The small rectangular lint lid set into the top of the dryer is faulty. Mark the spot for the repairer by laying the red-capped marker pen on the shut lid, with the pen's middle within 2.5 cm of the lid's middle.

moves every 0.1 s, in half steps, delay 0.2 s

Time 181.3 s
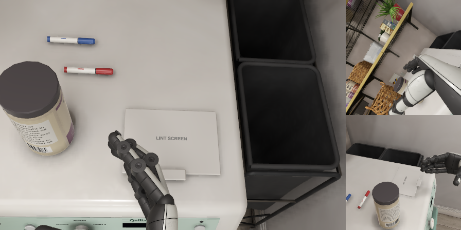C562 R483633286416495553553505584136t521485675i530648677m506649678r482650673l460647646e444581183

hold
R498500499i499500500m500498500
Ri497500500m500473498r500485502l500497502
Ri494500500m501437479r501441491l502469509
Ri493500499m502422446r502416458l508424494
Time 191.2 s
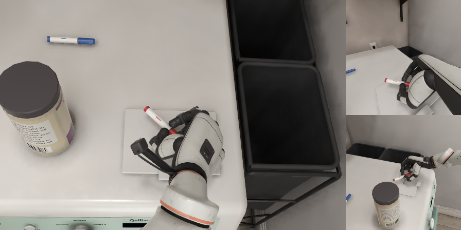C562 R518688333464579549575493566000t524549654i526578657m509564590r486561580l469560572e460591209

R509530492i501496498
R501522496i501495498
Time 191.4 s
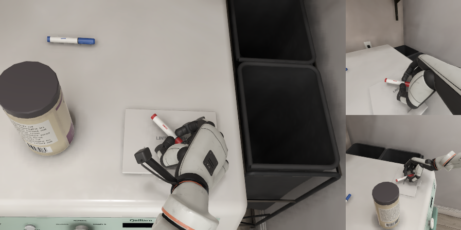C562 R521692331466580550578493563000t524549654i526578657m509564590r486561580l469560572e461591209

R499512498t500503498i500497498
Rt500503499i500497499m500500502r500499502l501499502
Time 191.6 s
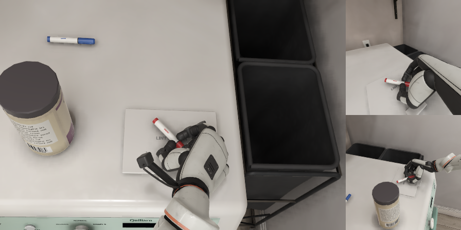C562 R522695330466580550577493563000t525549654i526578657m509564590r485561579l468560572e462592210

Rm500499503r500499503l501499503
Rm500499504r500499504l501499503
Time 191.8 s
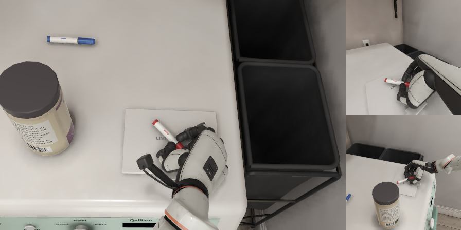C562 R522696330467580550577493563001t525549654i526578657m509564590r485561579l468559572e463593210

Rl501499502
Rt500502499i500498499
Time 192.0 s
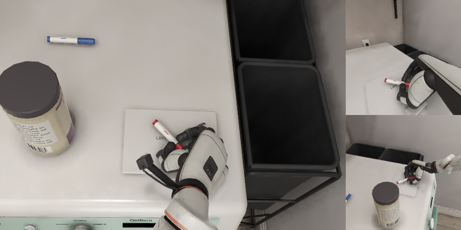C562 R522696330467580550577493563000t524549655i526579657m509563592r485560582l469558574e463593210

Rt500501500i500499500m500500499r500500499l500500499
Rt500499500i500501500
Rt500498500i500501500l500501499
Rt500498500i500502500
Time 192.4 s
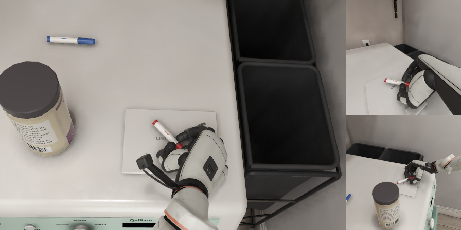C562 R522696330467580550577493563000t524549655i526579658m509562593r485560583l469558576e462593210

Rt500497500i500503500
Rt500495500i499508500m500500502r500500501l501499501
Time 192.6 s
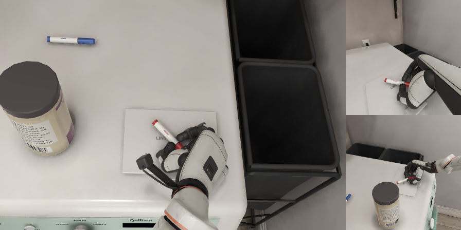C562 R522696330467580550577493563002t524548655i526580658m509562592r486560582l468558575e462593210

Rt500492500i499510499m500499507r500498506l501498505
Rt500493500m499500509r500498507l500499505
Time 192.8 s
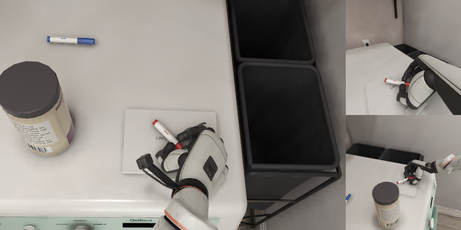C562 R522696330467580550577493563004t524547655i526581658m509562592r486560582l468559575e462593210

Rt500494500m499500509r500500505l500500505
Rm500500506r500500503l500500504
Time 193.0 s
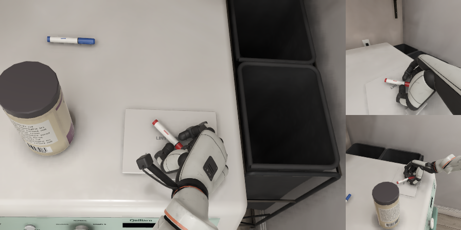C562 R522696330467580550577493563010t524543654i525587657m509562595r486559584l469557576e462593210

Rm500500503r500500503l501500502
Rt499496501i499502500m500500502r500500503l501500502
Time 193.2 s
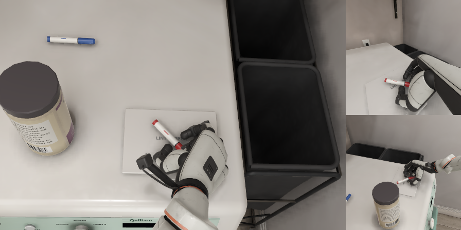C562 R522696330467580550577493563016t525539654i525591657m509562601r486558589l468557580e462593210

R499490498t498491502i499506499r500500503l501500502
R499480498t498495501i499503500r500499502
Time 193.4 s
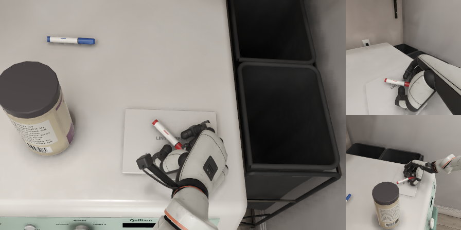C562 R522696330467580550577493563018t525537654i525591657m509562604r486558590l469557582e462593210

R499464496t498494503i499507500l501499501
R498450491502500501500t500500499i500503500r500499501l501499501
